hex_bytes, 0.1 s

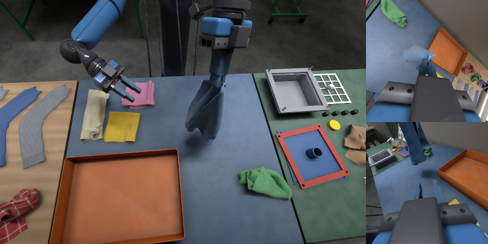R -141 496 308, 81 38 -44, -48 0 -88, 30. L 98 312 238, -2 82 -57, -86 -30 -42, 3. Base. Camera 704, 5 92 39, 100 -6 0

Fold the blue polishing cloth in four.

7F4801805800800800AF07C982A7CE7E7801813F33800800800
